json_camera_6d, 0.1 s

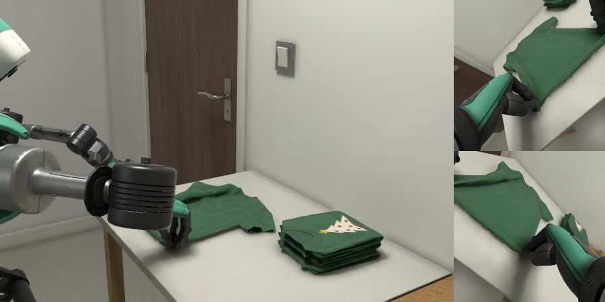R -129 209 1222, 6 94 32, 76 -26 60, 0, tips 15 42 125, 21 52 126, 3 49 125, -13 47 122, -28 49 109. L -259 144 1415, 4 95 31, -94 14 -31, 0, tips 16 -39 125, 22 -53 126, 6 -48 126, -12 -47 121, -28 -49 109. Base. Camera 593, 1 -95 -30
{"right": {"position": [-0.129, 0.209, 1.222], "rotation": [-0.653, -0.206, 0.729, 0.755, -0.256, 0.604], "gripper": 0.000, "thumb": [0.015, 0.042, 0.125], "index": [0.021, 0.052, 0.126], "middle": [0.003, 0.049, 0.125], "ring": [-0.013, 0.047, 0.122], "little": [-0.028, 0.049, 0.109]}, "left": {"position": [-0.259, 0.144, 1.415], "rotation": [0.334, 0.283, -0.899, -0.942, 0.142, -0.305], "gripper": 0.000, "thumb": [0.016, -0.039, 0.125], "index": [0.022, -0.053, 0.126], "middle": [0.006, -0.048, 0.126], "ring": [-0.012, -0.047, 0.121], "little": [-0.028, -0.049, 0.109]}, "base": [0.000, 0.000, 0.000]}

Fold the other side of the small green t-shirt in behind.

{"right": {"position": [-0.126, 0.211, 1.224], "rotation": [-0.653, -0.206, 0.729, 0.755, -0.255, 0.604], "gripper": 0.000, "thumb": [0.020, 0.077, 0.106], "index": [0.019, 0.030, 0.116], "middle": [0.005, 0.040, 0.120], "ring": [-0.013, 0.048, 0.122], "little": [-0.028, 0.049, 0.109]}, "left": {"position": [-0.256, 0.145, 1.416], "rotation": [0.333, 0.284, -0.899, -0.942, 0.141, -0.305], "gripper": 0.000, "thumb": [0.020, -0.075, 0.106], "index": [0.018, -0.028, 0.114], "middle": [0.005, -0.038, 0.120], "ring": [-0.012, -0.048, 0.122], "little": [-0.028, -0.049, 0.109]}, "base": [0.000, 0.000, 0.000]}
